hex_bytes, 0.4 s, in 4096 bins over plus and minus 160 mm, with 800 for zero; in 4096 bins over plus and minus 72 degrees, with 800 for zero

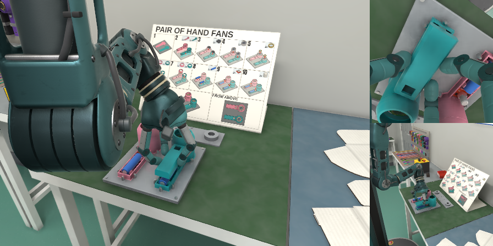R -44 359 453, 1 100 0, -93 1 36, 33, tips 0 -35 153, 17 10 149, -17 10 149. Base. Camera 422, 0 51 86, 100 0 0

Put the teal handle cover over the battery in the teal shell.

8038258C881E7F6800E038007D580E8398198147C082081A800800800
